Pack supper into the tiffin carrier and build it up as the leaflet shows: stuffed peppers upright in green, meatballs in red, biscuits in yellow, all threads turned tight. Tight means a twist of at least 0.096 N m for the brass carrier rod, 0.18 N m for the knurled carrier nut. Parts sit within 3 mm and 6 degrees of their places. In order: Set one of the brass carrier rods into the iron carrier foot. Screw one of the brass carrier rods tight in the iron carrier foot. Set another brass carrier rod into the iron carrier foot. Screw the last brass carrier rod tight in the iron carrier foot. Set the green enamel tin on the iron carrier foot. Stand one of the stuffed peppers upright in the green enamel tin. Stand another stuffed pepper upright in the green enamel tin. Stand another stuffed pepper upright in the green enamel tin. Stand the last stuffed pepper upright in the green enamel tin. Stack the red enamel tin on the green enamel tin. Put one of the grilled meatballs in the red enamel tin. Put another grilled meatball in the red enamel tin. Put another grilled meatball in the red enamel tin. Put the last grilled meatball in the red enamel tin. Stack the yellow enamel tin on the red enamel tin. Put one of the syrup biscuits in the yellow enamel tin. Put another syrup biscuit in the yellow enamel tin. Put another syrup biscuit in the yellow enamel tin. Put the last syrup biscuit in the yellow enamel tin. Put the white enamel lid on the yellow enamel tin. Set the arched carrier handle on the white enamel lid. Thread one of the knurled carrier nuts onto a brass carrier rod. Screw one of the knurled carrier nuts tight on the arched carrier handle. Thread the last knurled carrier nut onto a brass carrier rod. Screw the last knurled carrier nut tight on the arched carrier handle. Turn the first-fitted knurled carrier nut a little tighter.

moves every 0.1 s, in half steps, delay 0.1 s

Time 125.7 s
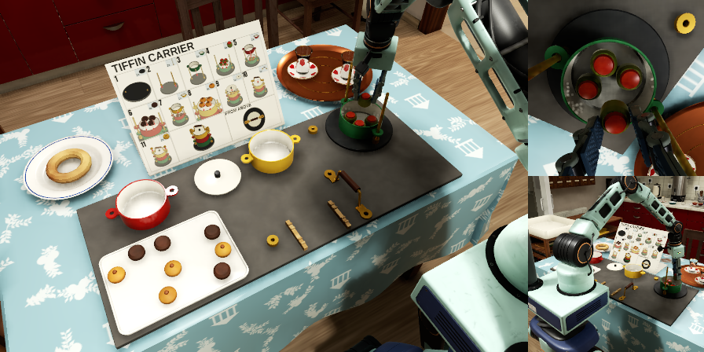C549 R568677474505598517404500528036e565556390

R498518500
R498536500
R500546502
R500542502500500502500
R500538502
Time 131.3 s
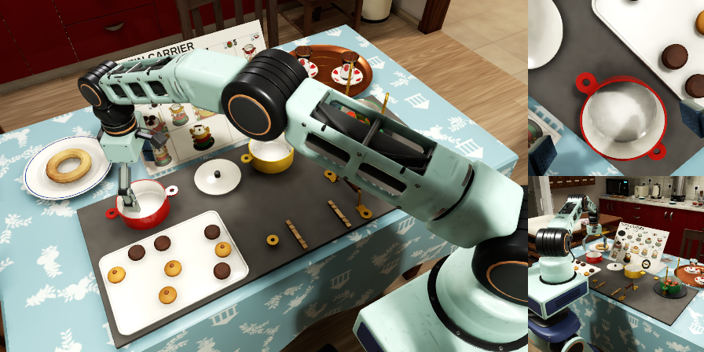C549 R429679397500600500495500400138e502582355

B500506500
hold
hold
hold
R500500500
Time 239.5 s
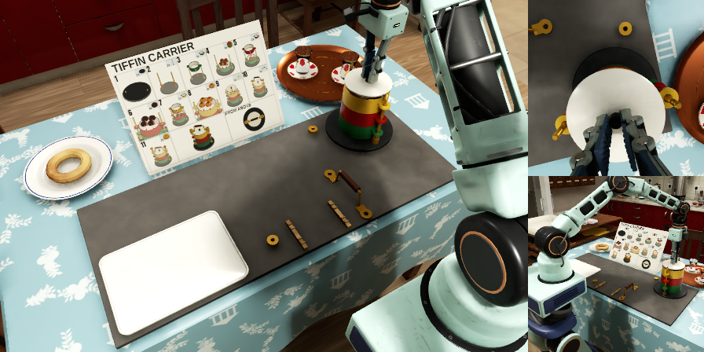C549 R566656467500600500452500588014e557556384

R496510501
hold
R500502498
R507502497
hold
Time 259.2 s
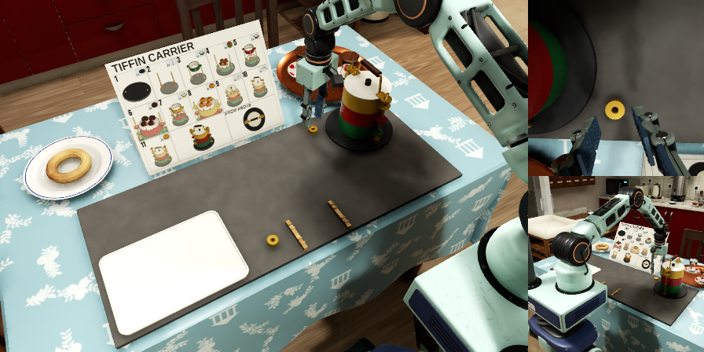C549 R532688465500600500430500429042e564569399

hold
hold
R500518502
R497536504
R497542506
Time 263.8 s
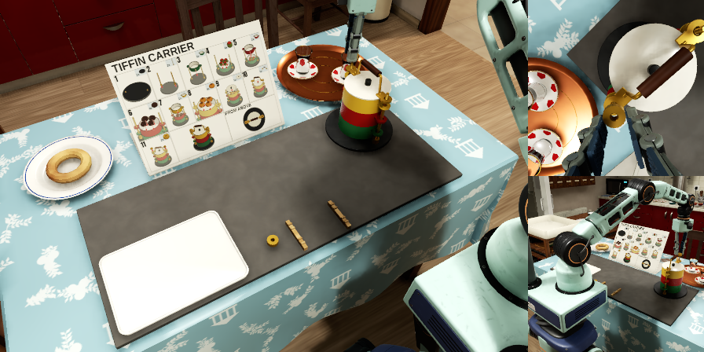C549 R555649483500600500501500400026e582561401

hold
R500500500
R500502500
R500504500
R500506500
R500508500
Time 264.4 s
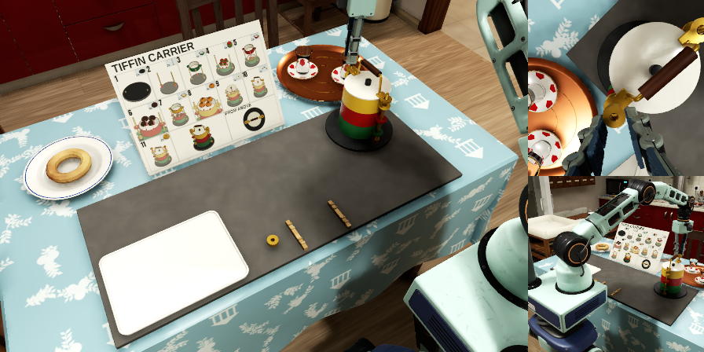C549 R555650483500600500501500400026e582561401

R500510500
R500512500
R500510500
R500510500
R500510500
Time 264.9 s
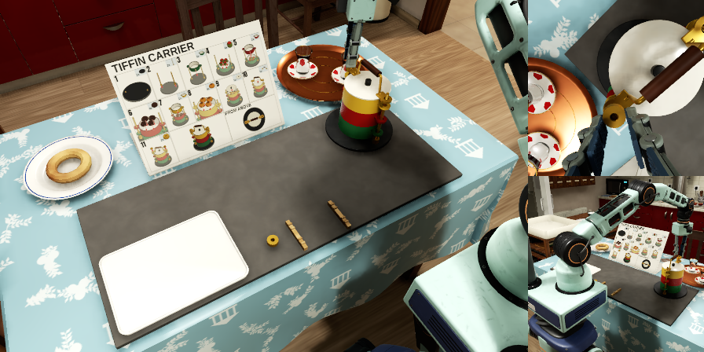C549 R555653483500600500501500400026e582562402

R500510500
hold
hold
R502500502498548502504
R501500506498596502500
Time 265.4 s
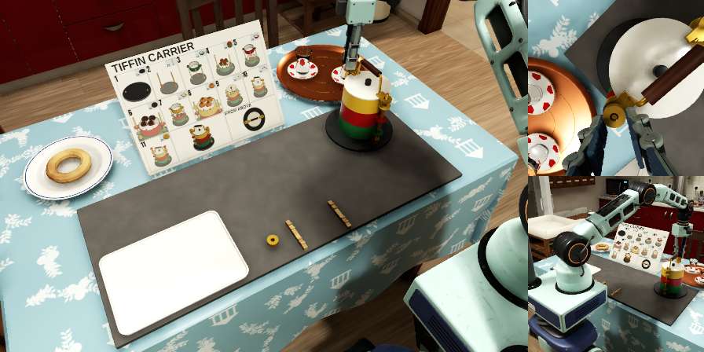C549 R555655483500600500501500400026e582562402

R503502507500612500500
R503502505500614500500
R505502505500614500500
R506502503500614500500
R506502501500616500500
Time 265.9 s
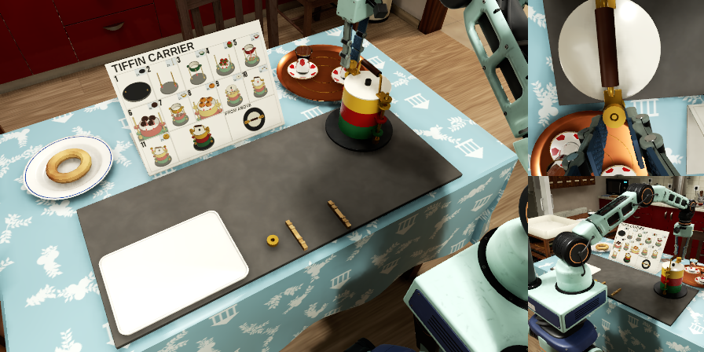C549 R556655485500600500416500445026e578565402

R506502499500612500500
R506502499500614500500
R507502497500600500510
R500502498500518500507
R496500501500430500500
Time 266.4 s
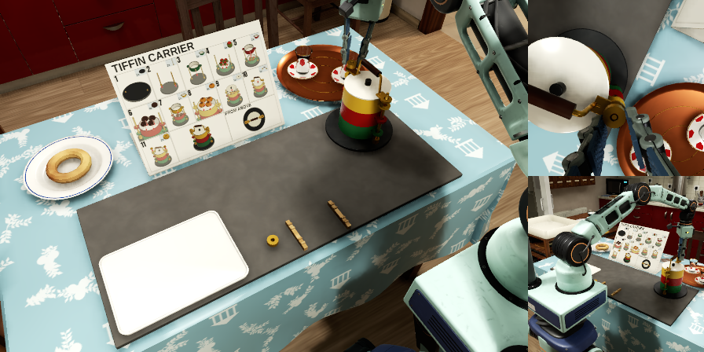C549 R558655485500600500411500546028e574564401

R495498503500392500500
R494500501500386500500
R492500499500386500500
R494498497500386500500
R494498497500386500500
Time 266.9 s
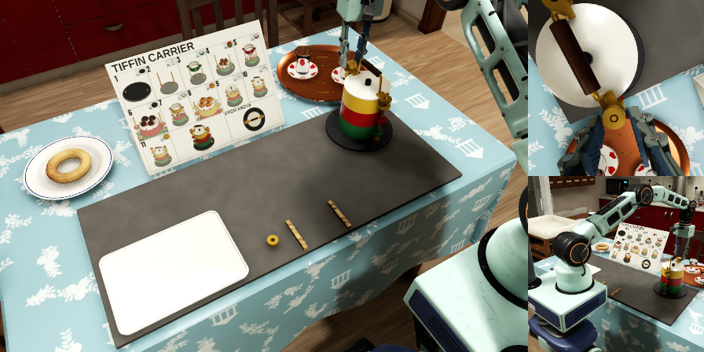C549 R556655485500600500405500470033e578565402

R497500495500384500500
R497502493500386500500
R499500494502402500488
R500500498500484500500
R501500504500570500500
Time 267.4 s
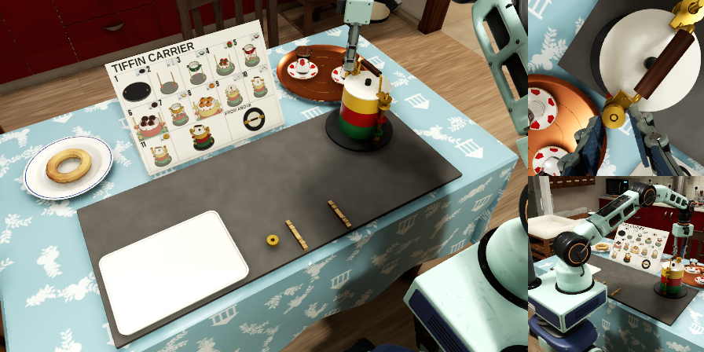C549 R555655483499600500489500401032e582563402

R501500506500606500500
R503500505500612500500
R503500505500614500494
R506500503500614500500
R506500503500614500500
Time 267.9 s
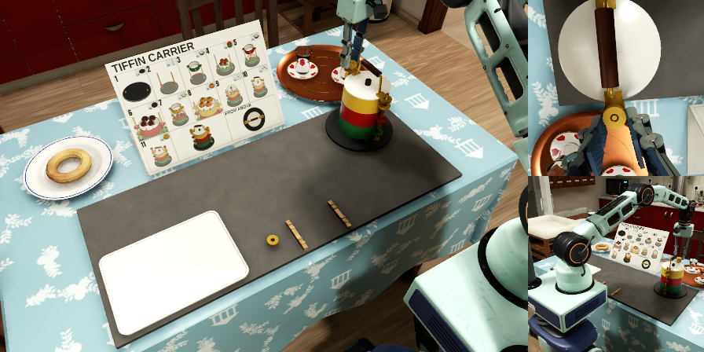C549 R556655485500600500416500446026e578564402

R506500501500616502500
R506500499500614500500e479500492
R506500499500598500510
R500500500500516500507
R496500501500430500500
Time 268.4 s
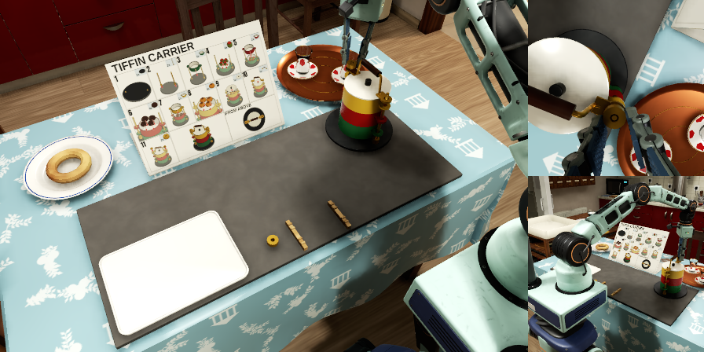C549 R558655485500600500411500546027e574565401

R494500501500392500500
R494500499500386500500
R494500497500384500500
R494500497500386500500
R494500497500386500500
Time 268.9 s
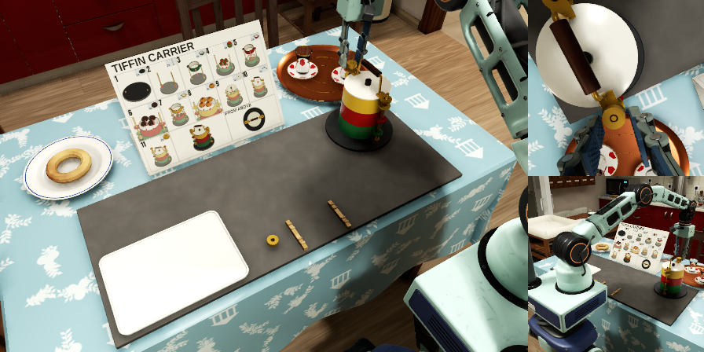C549 R556655485500600499409499459033e577565402

R497500495502386500500
R497500493502386500500
R499500494500402498487
R498500500500484500500
R499500504500570500500
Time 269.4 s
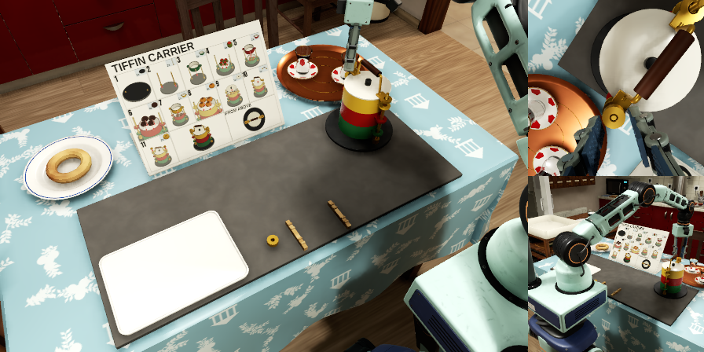C549 R555655483500600500489500401033e582563402

R503500507500608500500
R503500505500612500500
R505502505500614502500
R506500503500616502500
R506502501500614500500
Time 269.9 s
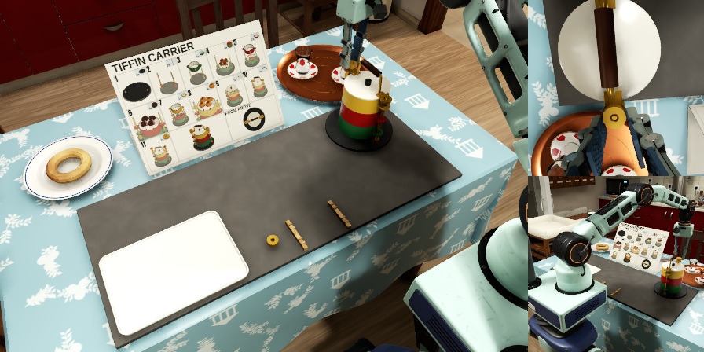C549 R556655485500600500416500446026e578564402

R506502501500612500500
R506502499500614500500
R506500499500596500510
R500500500500518500507
R496500501500432500500
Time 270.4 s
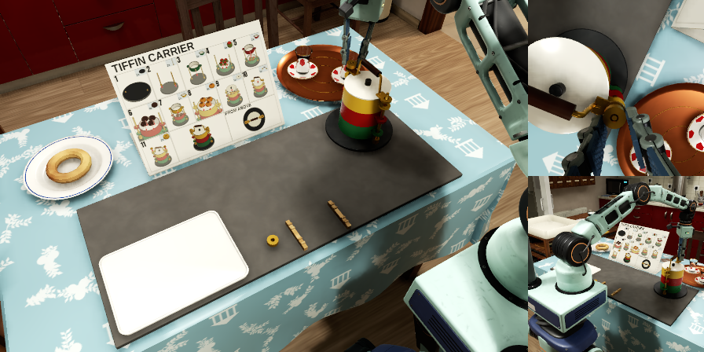C549 R558655485500600500411500546029e574564401

R494500501500392500500
R494500501500386500500
R494500499500386500500
R494500497500386500500
R495500495500386500500
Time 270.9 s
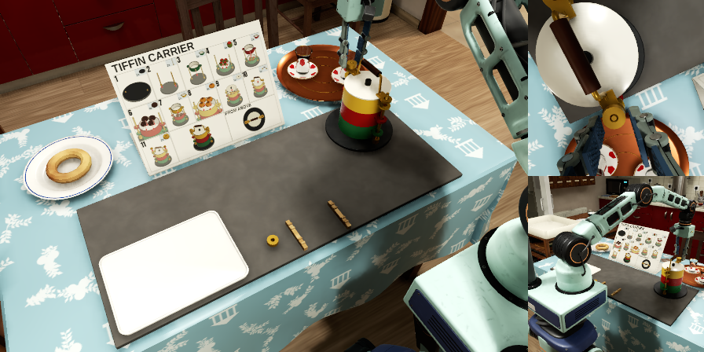C549 R556655485500600500405500469033e578565402

R497500495500386498500
R497500493500386500500
R497500493500394500500
R499500496500434500500
hold
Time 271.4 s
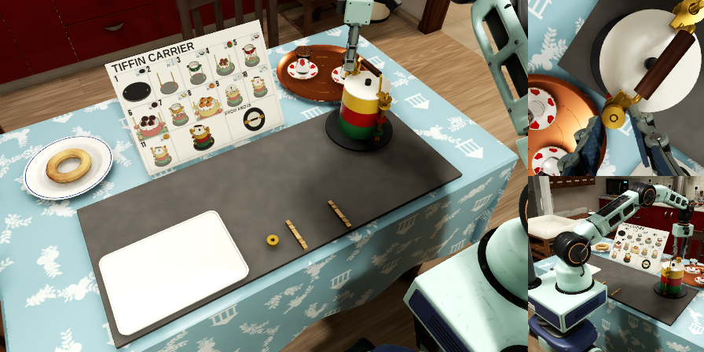C549 R555655483500600500491499400033e582563402

R500500500500498500500
hold
R500500500500508500487
R499500504500548500500
R501500506502592500500
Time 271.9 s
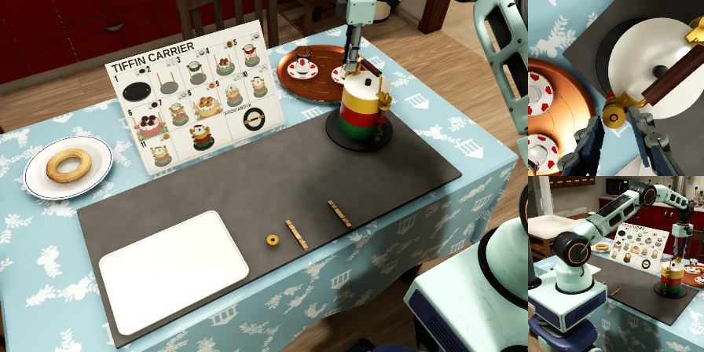C549 R555655483500600500499500400033e582563402

R503500507502610500500
R505500507500614500500
R505500505500614502500
R506500503500616500500
R506500501500616500500
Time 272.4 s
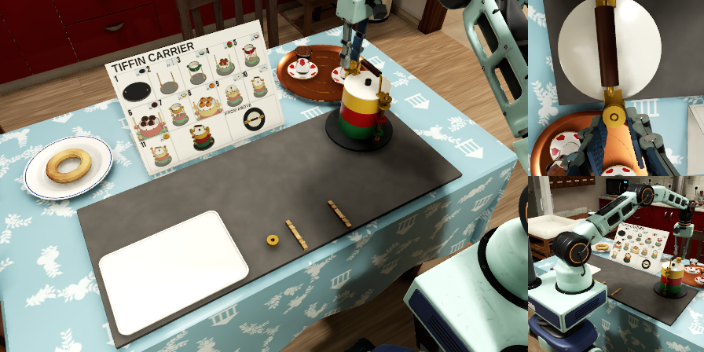C549 R556655485500600500416500446025e578564402

R506500501500612500500
R506500499500612500500
R507500497500598500510
R500500498500518500507
R496500501500432500500
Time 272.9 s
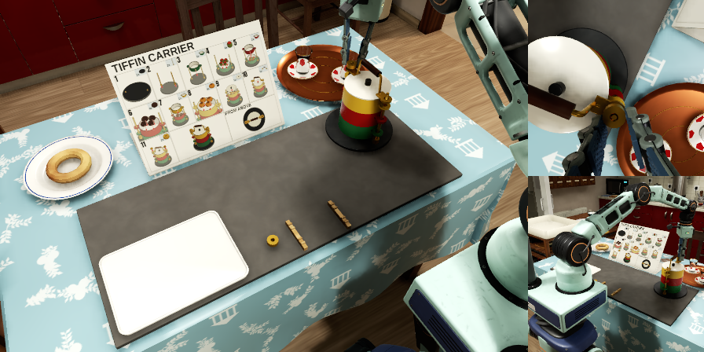C549 R558655485500600500411500545026e574565401

R495500503500392500500
R494500501500386500500
R492500499500386498500
R494500497500388498500
R495500495500386500500
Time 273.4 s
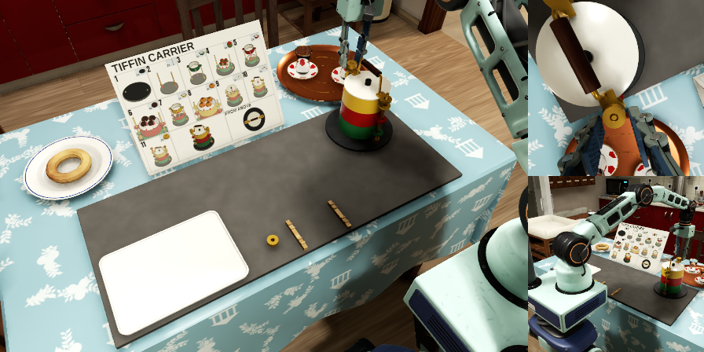C549 R556655485500600500409500459033e578565402

R497500493500384500500
R497500493500388500500
R499500494500402500488
R500500500500484500500
R501500504500570500500
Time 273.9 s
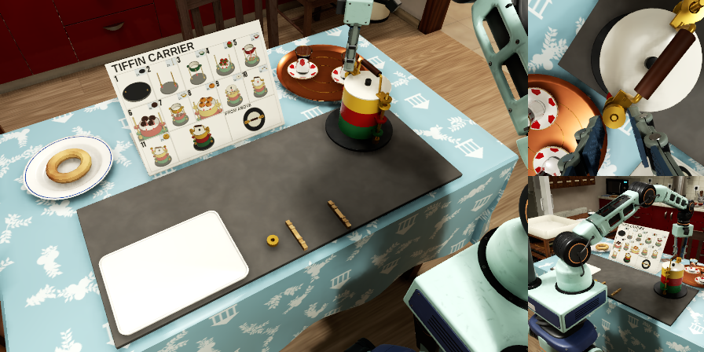C549 R555655483500600500489500401030e582563402

R501500506500608500500
R503500507500614500500
R505500505500616500500
R506500503500612500500
R506500503500616500500
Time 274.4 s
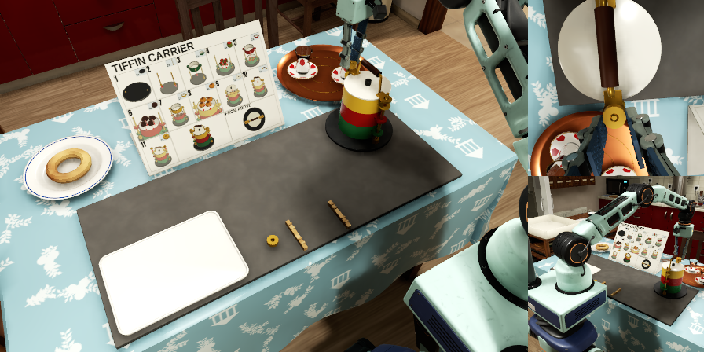C549 R556655485500600500422500437026e578565402

R506500501500616502500
R506500499502614502500e479494490
R506500499502598500510
R500500500500518498507
R496500501500432498500
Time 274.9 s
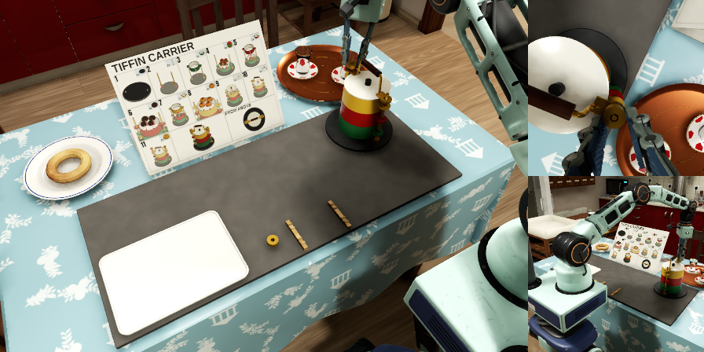C549 R558655485500600500411499545027e574565400

R496500501500392500500
R494500499500384500500
R494500499500386498500
R492500497500384498500
R495500495500386500500
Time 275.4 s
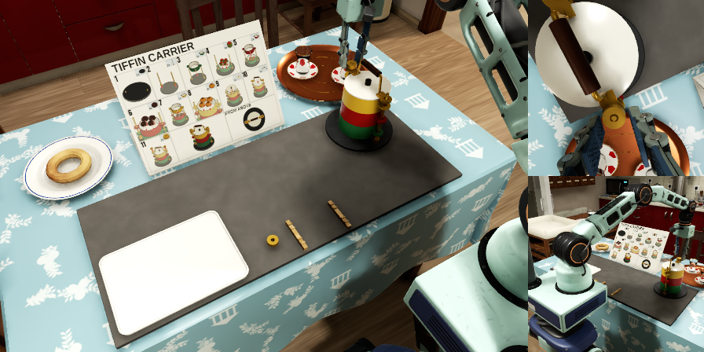C549 R556655485500600500409500459033e577565402

R497500495500388500500
R499500494500388498500
R497500493500402498487
R500500498500482500500
R501500504500568502500
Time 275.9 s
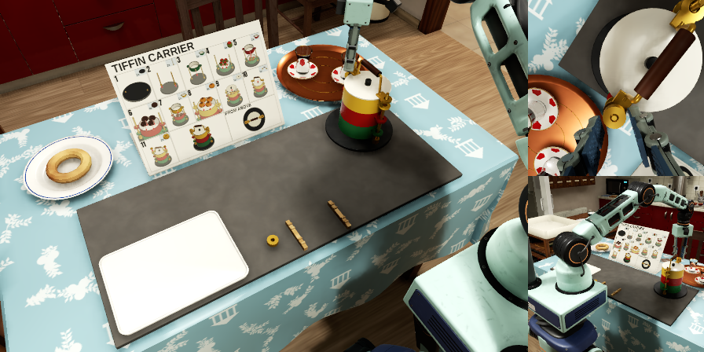C549 R555655483500600501489501401033e581563402

R501500506500608502500
R503500507500616500500
R505500505500614500500
R506500503500616500500
R506500503500614502500
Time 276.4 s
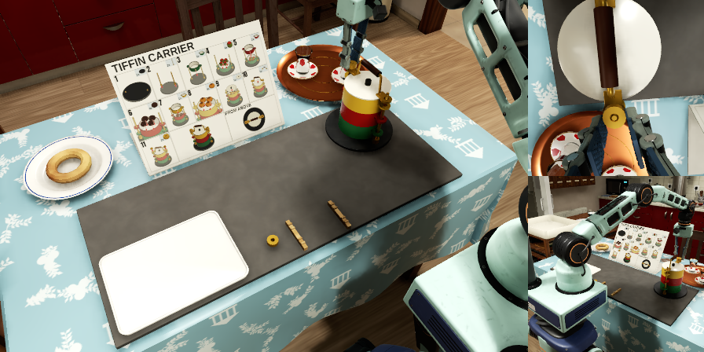C549 R556655485500600500416500446026e578564402

R506500501500612502500
R506500499500612500500
R506500499500598500510
R502500500500518500507
R496500501500432500500
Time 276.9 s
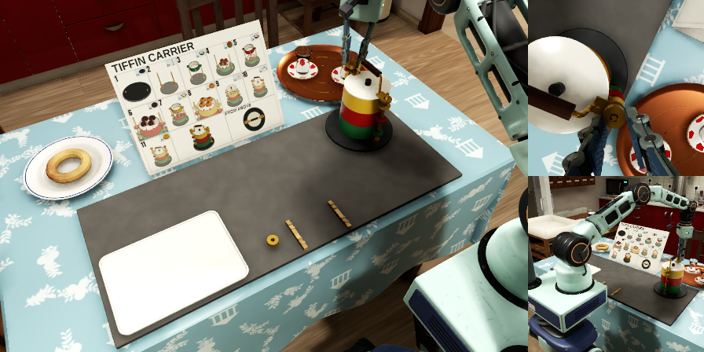C549 R558656485500600500411500545027e574565401

R494500501500394500500
R494500499500386498500
R492500499500386498500
R492500497500386500500
R495500495500386500500
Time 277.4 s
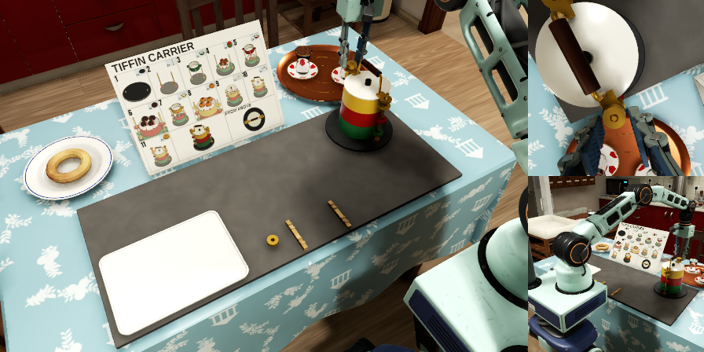C549 R556656485500600500405500470033e577565402

R497500495500386500500
R497500493500386500500
R499502494500394498500
R499500496500434498500
R498500498500478500500
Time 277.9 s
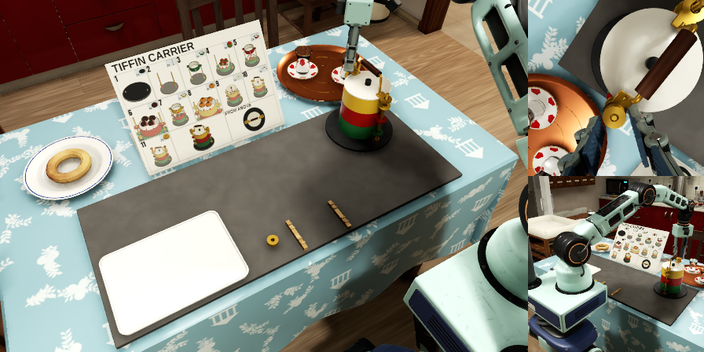C549 R555656484500600500482500402033e582563402

hold
hold
R502498502500548500488
R503498507500596500500
R503500507500612502500
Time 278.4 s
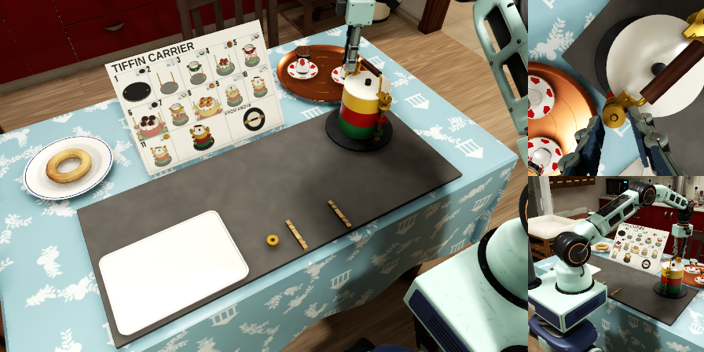C549 R555655483500600500486500401030e582563402

R503500507500616502500
R505500505500614500500
R505500505500614500500
R506500503500614500500
R506500501500614500500
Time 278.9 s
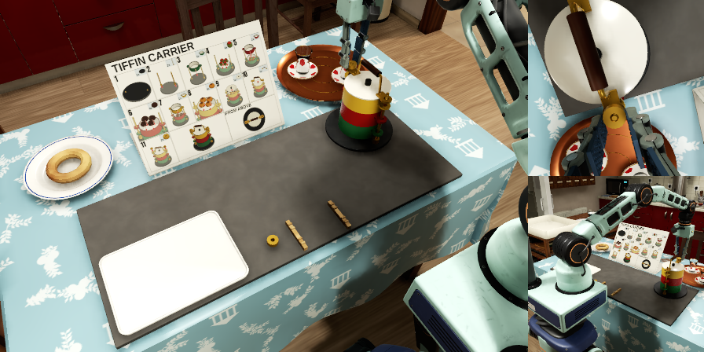C549 R556655485500600500406500466026e577565402

R506500499500614500500
R506500499500598500510
R500500500500516500507
R496500501500432500500
R496500501500394500500
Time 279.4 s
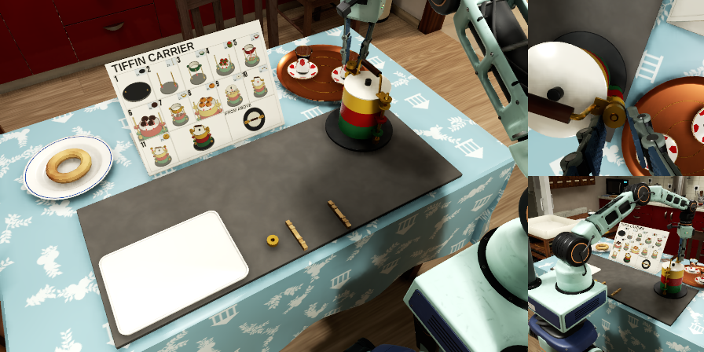C549 R557655485500600500409500541033e574565401

R494500499500386500500
R492500499500386500500
R494500497500386498500
R495500495500386498500
R495500495500386500500
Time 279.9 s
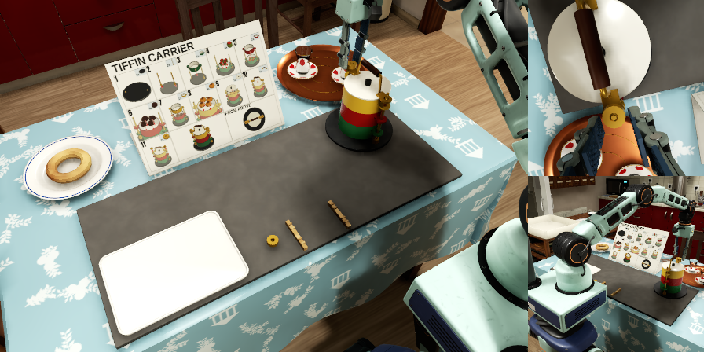C549 R556656485500600500419500441033e578565402

R497500493500388500500
R499502494500404500487
R500500498500482500500
R501500504500570500500
R503500507500608500500
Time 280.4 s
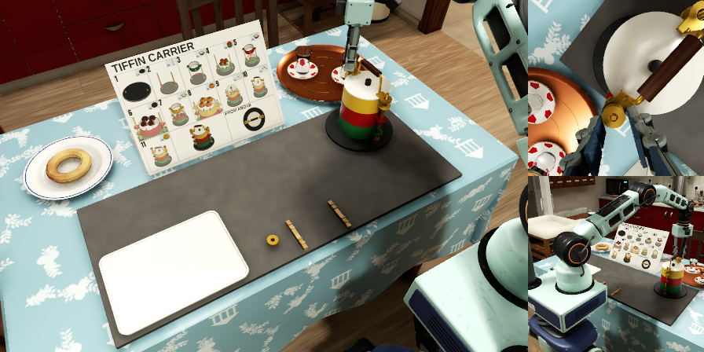C549 R555656483500600500484500401026e582563402

R503500507500614502500
R505500505500612502500
R506500503500614500500
R506500501500614500500
R508500501500614500500
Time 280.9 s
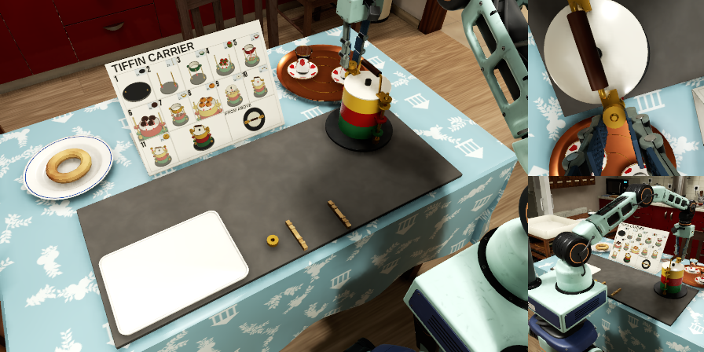C549 R556656485500600500406500465025e577565402

R506500499500614500500
R506500499500598500510
R500500500500518500507
R496500501500432500500
R496500501500392498500
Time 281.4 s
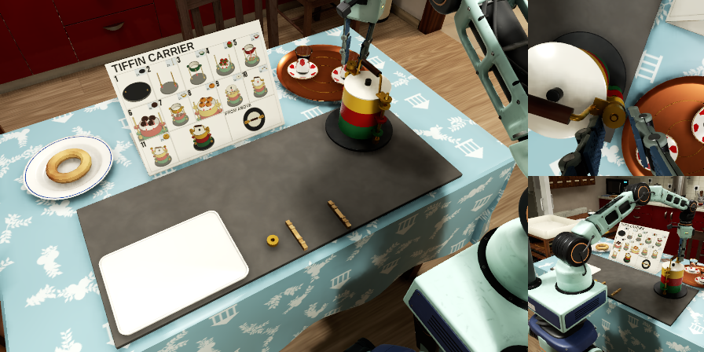C549 R557656485500600500409500542033e575565401

R494500499500386498500
R492500499500384500500
R494500497500384500500
R495500495500386500500e508494499
R495500495500388500500
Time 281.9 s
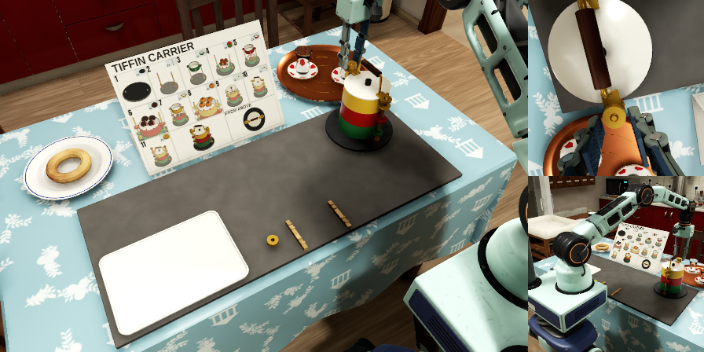C549 R556656485500600500420500440033e579565402

R495500493500388500500
R499500494500400498488
R502500498500482500500
R501500504500568500500
R503500507500608500500
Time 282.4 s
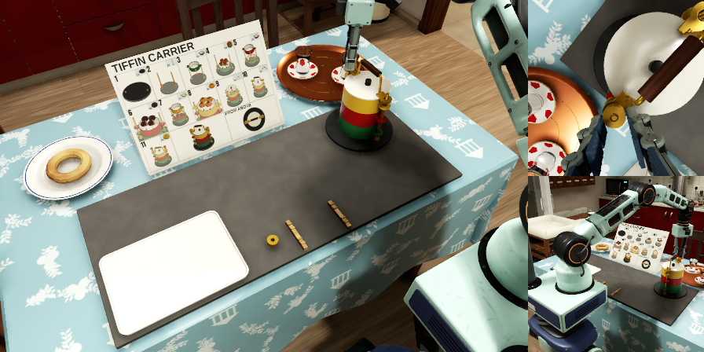C549 R555656483500600500485500401026e581563402

R503500505500614500500
R505500505500616500500
R506500503500616500500
R506500501500614500500
R506500501500612500500
